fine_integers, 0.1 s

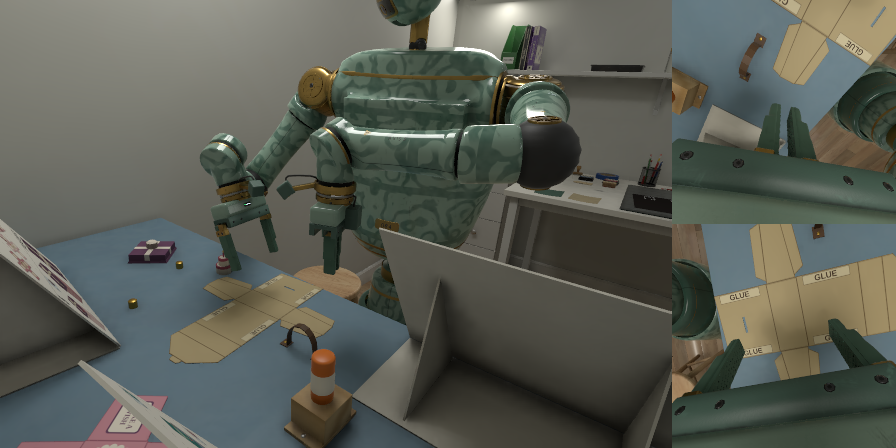R 396 -185 104, 0 36 -93, 100 -2 -1, 100. L 410 9 144, 0 0 -100, -97 -23 0, 10. Base. Camera 954 333 454, -81 -47 -34, -52 85 4
39610,-18524,10420,-20451,-19955,-3749,9971,41032,891,14407,24586,-19527,68,1000,0,0,0

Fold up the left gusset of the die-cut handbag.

40069,-16786,8997,-20388,-19913,-3955,9971,41022,1223,11116,22989,-21393,107,0,-5,-2,-1
